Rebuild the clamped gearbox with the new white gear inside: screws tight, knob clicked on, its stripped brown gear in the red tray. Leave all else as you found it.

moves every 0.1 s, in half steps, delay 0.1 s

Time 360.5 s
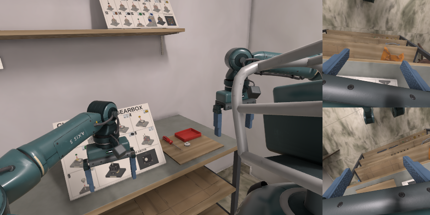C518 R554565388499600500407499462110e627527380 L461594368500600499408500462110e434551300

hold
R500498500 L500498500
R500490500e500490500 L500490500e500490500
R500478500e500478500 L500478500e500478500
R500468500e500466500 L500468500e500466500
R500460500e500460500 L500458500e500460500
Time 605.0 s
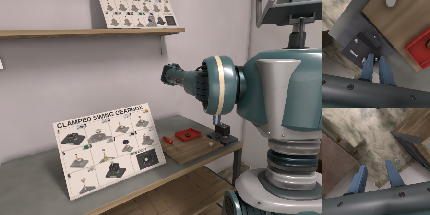C518 R656589478500600500400500504040e714513435 L574611504500600500406500533013e511532471

L500500500500384500500
L500500500500382498500
L500500500500384498500e498496500
L500500500500384500500
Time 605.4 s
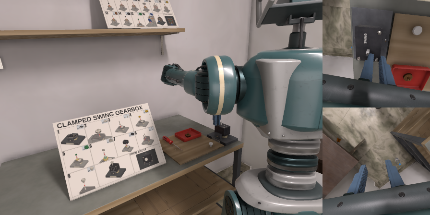C518 R656589478500600500400500504040e714513435 L574611504501600500418500443013e511532471

L500500500500382500500
L500500500500382500500
Re500502500 L500500500500384500500e502494500
L500500500500384500500
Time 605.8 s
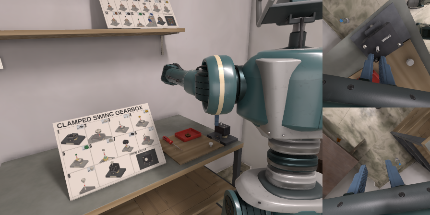C518 R656589478500600500400500504040e714513435 L574611504500600500479500402013e511532471

L500500500500382500500
L500500500500384498500
L500500500500384498500
L500500500500384500500e502492500
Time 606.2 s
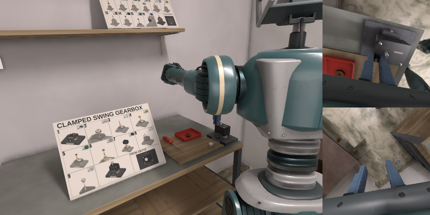C518 R656589478500600500400500504040e714513435 L574611504501600500568499426013e511531471

L500500500500384500500
L500500500500384500500
L500500500500384500500
L500500500500384500500
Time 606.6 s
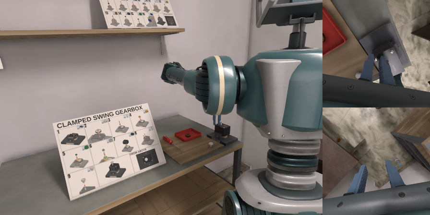C518 R656589478500600500400500504040e714513435 L574611504500600500600500502013e511530471

L500500500500384500500e502492500
L500500500500384500500
L500500500500384498500
L500500500500382498500
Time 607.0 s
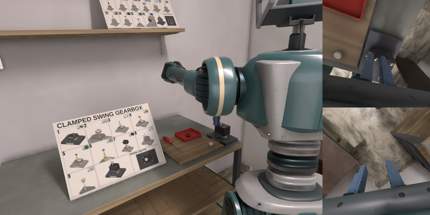C518 R656589478500600500400500504040e714514435 L574611504500600500565500576013e512529471

L500500500500382500500
L500500500500382500500
L500500500500390500500e504494502
L500500500500430498500
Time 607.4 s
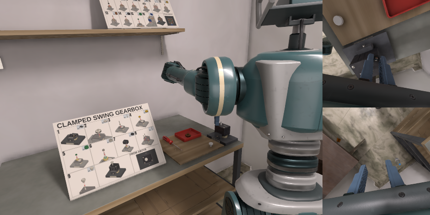C518 R656589478500600500400500504040e714513435 L574611504500600500488500599013e512529471

hold
hold
hold
L500500500500548502494
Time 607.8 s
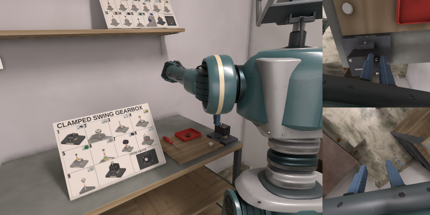C518 R656589478500600500400500504040e714513435 L574611504501600500476500597013e512529471

L500500500500594502500
L500500500500614500500
L500500500500616500500
L500500500500616502500
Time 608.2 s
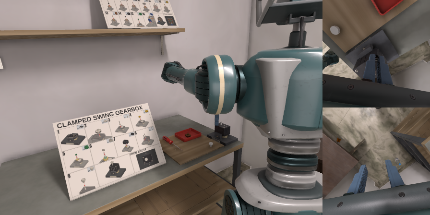C518 R656589478500600500400500504040e714513435 L574611504501600500539500592007e512529471

L500500502500616502497e502496500
L500500502500618500500
L500500502500616500500
L500500502500616500500
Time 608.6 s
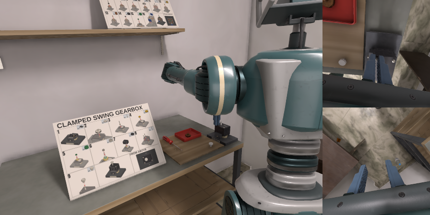C518 R656589478500600500400500504040e714513435 L574611504500600499595500531006e512530471

L500500502502616500500
L500500502502616500507
L502500502500616500500
L502500502500616500500e502494500
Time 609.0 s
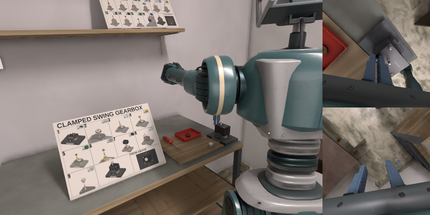C518 R656589478500600500400500504040e714513435 L574611504500600499581500441006e511531471

L502500502500618500500
L502500502502618500500
L502500500502618500500
L502500500500618500500
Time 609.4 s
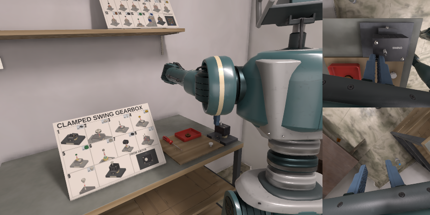C518 R656589478500600500400500504040e714513435 L574611504500600500509500400007e511531471

L502500500500616500500
L502500500500616500500
L502500500500618500500
L502500500500618500500e502494498
